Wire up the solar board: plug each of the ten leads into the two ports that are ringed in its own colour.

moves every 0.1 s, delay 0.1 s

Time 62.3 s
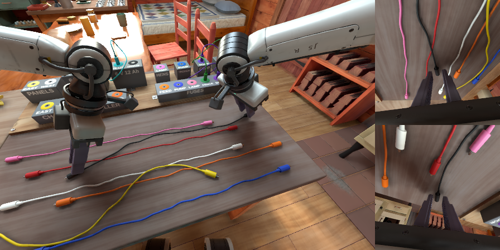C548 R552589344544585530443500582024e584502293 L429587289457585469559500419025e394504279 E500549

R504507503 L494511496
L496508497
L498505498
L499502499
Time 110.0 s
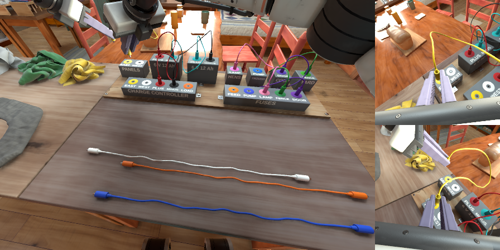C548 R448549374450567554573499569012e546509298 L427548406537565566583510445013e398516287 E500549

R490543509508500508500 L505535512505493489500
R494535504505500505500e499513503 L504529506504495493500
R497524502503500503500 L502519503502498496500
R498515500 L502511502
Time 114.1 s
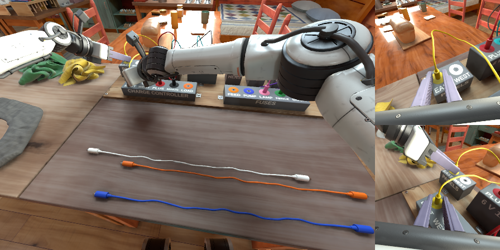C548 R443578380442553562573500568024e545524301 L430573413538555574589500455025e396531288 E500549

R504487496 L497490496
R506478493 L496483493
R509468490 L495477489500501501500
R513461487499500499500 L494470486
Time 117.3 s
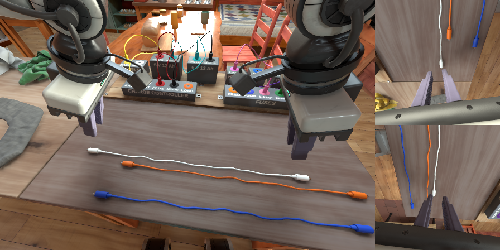C548 R559567291541591498516495599024e603492276 L442569305457590510494508400025e403488273 E500549

R512524497496497492500 L492520499496505507500
R507516499498498496500 L495513501498503504500
R503509499 L498507501
hold
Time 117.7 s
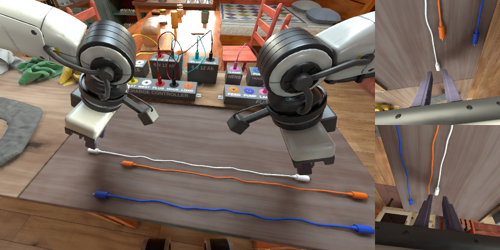C548 R565578289553585495510500599024e600496281 L439579304447585508485500401025e408491280 E500549

hold
hold
R503505500500501500500 L497505500
R506512500 L493512501
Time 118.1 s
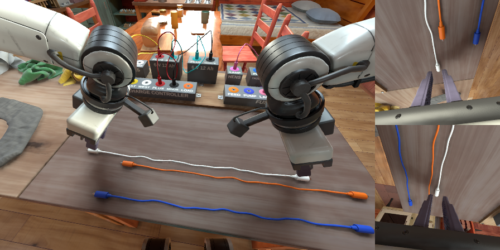C548 R566580289552585495511500599024e600497281 L438580304448585508486500401025e408491280 E500549

R510519499500501500500 L489519501500499500500e494506502
R514523498500502500500 L486523501
R513522498 L487521501
R510518498 L489518501
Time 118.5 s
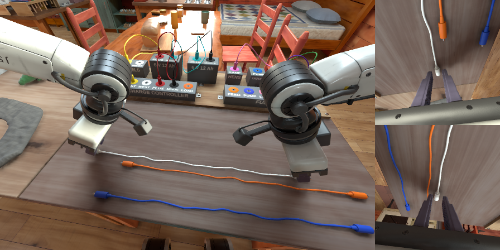C548 R570588288552585493513500599024e603501282 L433588305448585507487500401025e406494281 E500549

R507512499 L492512502
R504507499 L495507501
R502503499 L498503500
R501501500
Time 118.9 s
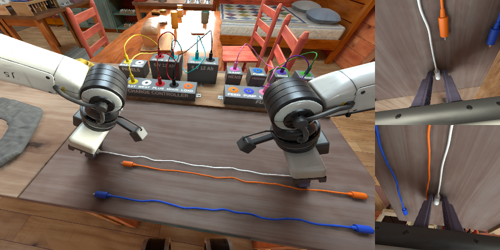C548 R573592288552585493513500599024e605504282 L431592305448585507486500401025e404497281 E500549

hold
R501501500500500499475 L500501500500500500475
hold
hold
L500501501500500500500
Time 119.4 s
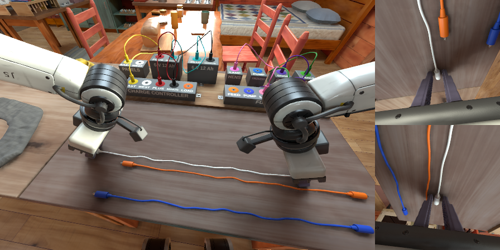C548 R573592288553585494513500599024e605504282 L431592305448585507487500401021e404497281 E500549

R501501501500500500500
hold
hold
hold
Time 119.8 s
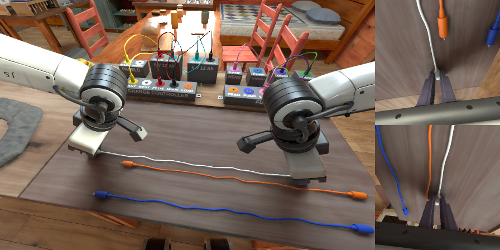C548 R573592288553585493513500599012e605505282 L431592305448585507487500401013e404497282 E500549

R500497501e499495498 L500498501
R500490502e499492496 L501493501
R498479501501501501500e503489491 L502483500501499499500
R496470500502502502500e506486486 L503475500501498498500
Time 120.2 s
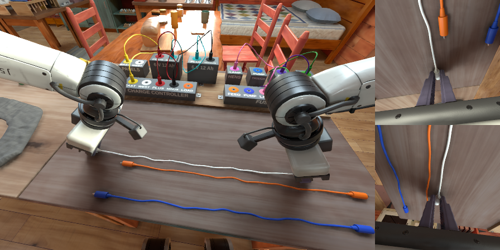C548 R573589288553585493513500599012e605503281 L431590305448585507487500401013e403497281 E500549

R495460500504503505500e511484478 L503467500503496495500
R494452502506505507500e515484472 L504462500504494491500
R492448503507506509500e515485470 L505458500505493489500
R489448505507506510500e511488474 L505457502506492489500
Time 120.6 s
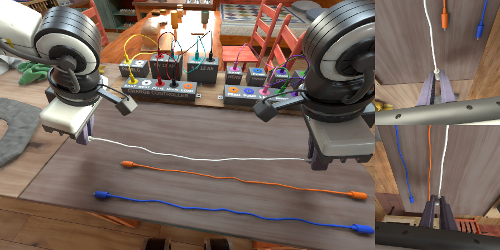C548 R570570288544590497519494598012e611496272 L432575305457590508494506400013e397492272 E500549

R483450510508507510500e503486482 L505457505506492488500
R477456516508507510500e494485490 L505459508506492488500
R468467523508507510500 L505462515506492488500
R462478529508507511500 L505466523506492488500
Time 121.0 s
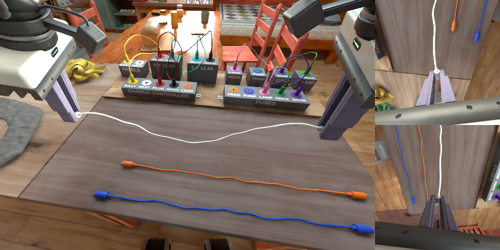C548 R562550294529596504531487594012e613490263 L435556308473595513508516402013e390489261 E500549

R459488533509507511500 L504474532506492488500e498500497
R458495535509507511500 L504483538507492488500e500501502
R457498535509506511500 L504490542507492488500e500504506
R457499535509506511500 L504495543507493488500
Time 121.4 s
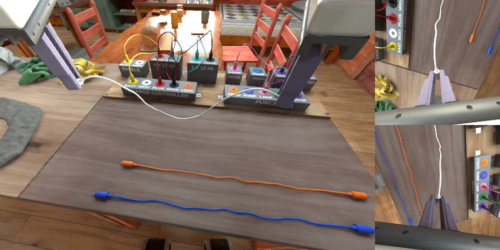C548 R543545308514598514543482588012e604486268 L437545322489597520524522405013e388489259 E500549

R457500535509507511500 L503497544507493488500
R457499536510507511500e480497512 L503498544508492488500
R457500535510507512500e480497511 L503499544508492488500
R457500535509506512500 L503499543507492488500
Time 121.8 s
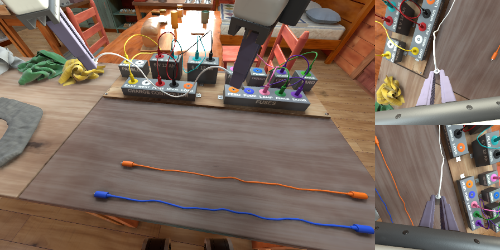C548 R524544322500597526555479580012e594484275 L438544342504596529540525412013e389493264 E500549

R458500536509506511500 L503499543507492487500
R457500536509507511500 L503500544507492487500
R457499535510507511500 L503499544507492488500e505508512
R457499535510507511500 L504499543507492488500e506508512
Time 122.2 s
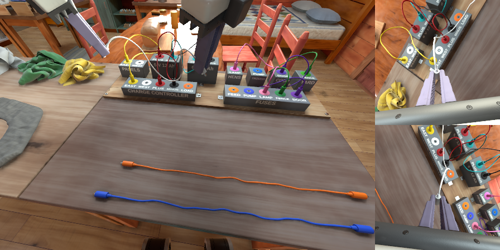C548 R505544337488592538567479571012e583484281 L439544361517590539555524420013e390497270 E500549

R457500535509506512500 L503499543507492488500e506510513
R457500535509506512500 L503499544507492487500e507511513
R458500535510507511500 L504499544507492487500
R458500535510507511500 L504500543507492488500
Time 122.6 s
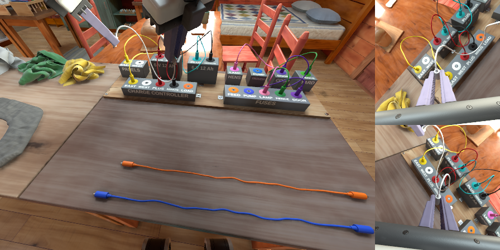C548 R486543352477583551577483562012e571486286 L439544380528582551568520430013e393501276 E500549

R457503535510507511500 L504503543507492488500
R458506535509507511500 L504506543508492488500
R461515534509506511500 L504513540508492487500
R466525532510506512500e469517507 L505521535507492487500
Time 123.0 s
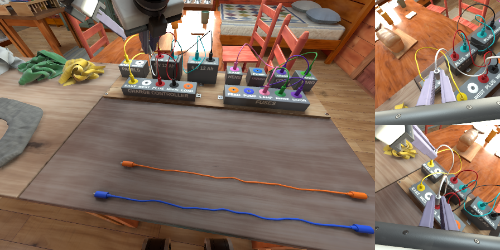C548 R467545367471572564585489551012e555491290 L441545399535570563579513441013e399508284 E500549

R476537525510507511500 L506530526507492488500
R486545517509507510500 L506535517507492488500
R493543510507505509500e493526512 L504533510505493490500
R496536506505503506500e500527513 L503527506503496493500
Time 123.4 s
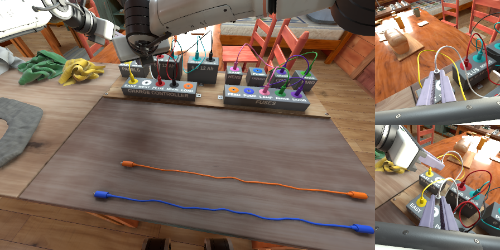C548 R457561377468557575591497541012e544499293 L443559410538556573588503452013e398519288 E500549

R499524504503502504500e499519508 L503518504502498496500
R499515502 L502511502
R500507501 L500505500
hold
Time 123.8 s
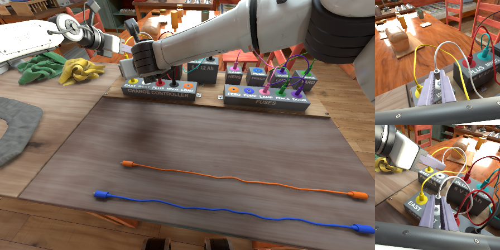C548 R457570378467553578592501539012e543507296 L443566411539552576589500454013e397525288 E500549

hold
hold
R500502500 L501503500
R501505499500500499500 L501506500499500501500
R501509499 L501510500
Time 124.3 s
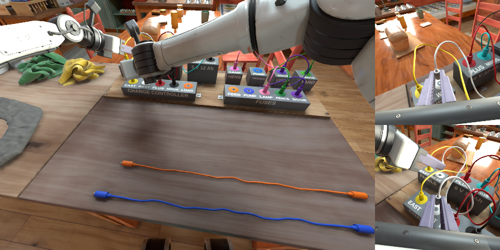C548 R457571378467553578592501539012e543508297 L444567411539553576589500454013e397525288 E500549

R501511499e502509504 L500512500499500501500
R500510499499499499500e504511505 L500512499
R500509499e504510504 L501510499499500500500
R501508500 L500511499498500500500
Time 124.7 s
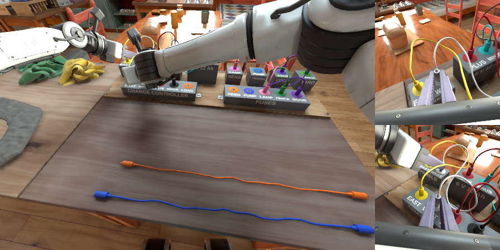C548 R457575378467554577592499539012e543511298 L444571411538554575589500454013e398526289 E500549

R500510499499500500500 L500514499498500501500
R501513499497500499500 L499520498497500502500
R501518499496500498500 L499524498495500502500
R501522498495501498500 L499528497494500502500
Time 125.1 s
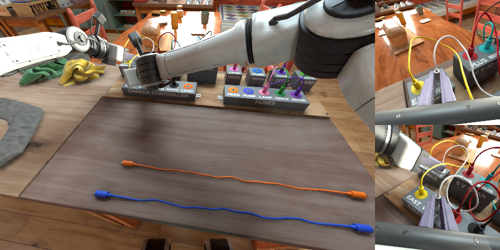C548 R457576379467553578592500540012e544513299 L444573412538554575589501455013e398528290 E500549

R501524497494501498500 L498531497494501503500
R501526497493500497500 L498532497493501503500
R501527497493500497500 L498533497
R502527496493500497500
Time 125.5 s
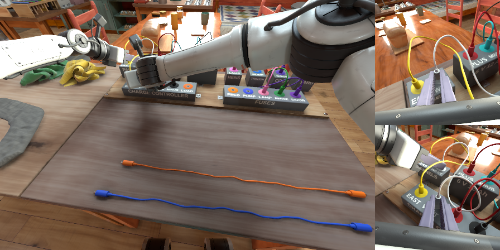C548 R457578379467554577592500539012e543515300 L443574413538553576589501455013e398529291 E500549

R502526497 L498532497
R501521497495500498500 L499526498493501503500
R501515498497500499500 L499518498494501503500
R500509499498500499500 L500510499496501502500
R500503500499500499500 L500504500497500501500
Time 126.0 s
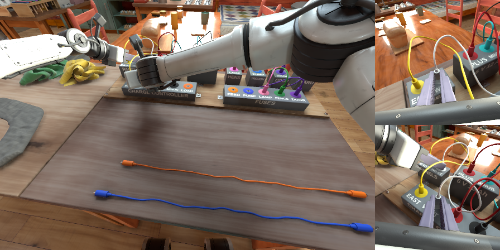C548 R457578379467553578592500539012e544515300 L443573412538553576589500455013e398529290 E500549

R500502500 L500502500498500501500
hold
hold
R500502500500500500512 L500502500499500500512
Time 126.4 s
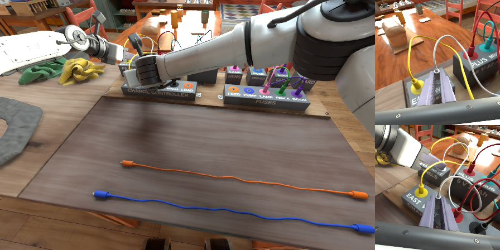C548 R457577378467554578592499539012e544514299 L444573411538554575589500455013e398527289 E500549

hold
hold
R500502500499500500500
R500500500 L500501500
